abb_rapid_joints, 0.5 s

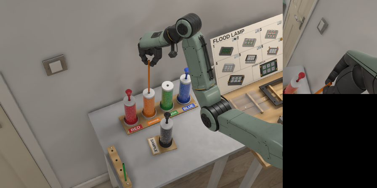R joints -18 50 96 24 -109 -19, 679 298 370, 5 6 -100, 60 79 8, 0, tips 19 43 149, 22 65 150, 8 53 78, -13 50 69. Torso joints 660. Camera -217 495 1339, 60 -11 -79, -21 -98 -2
MoveAbsJ [-18.1,50.5,96.2,23.6,-109.1,-19.3], vmax, fine, tool0;
g_MoveTo 0.0;
Set_thumb [19.3,43.1,148.6];
Set_index [22.0,65.4,150.3];
Set_middle [8.2,53.3,78.1];
Set_ring [-13.5,50.4,68.9];
Set_torso [659.8];

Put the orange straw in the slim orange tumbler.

MoveAbsJ [-18.1,49.3,96.2,23.4,-108.0,-19.8], vmax, fine, tool0;
g_MoveTo 0.2;
Set_thumb [20.3,49.9,146.8];
Set_index [22.7,59.3,148.0];
Set_middle [8.2,53.1,78.4];
Set_ring [-13.4,50.5,68.8];
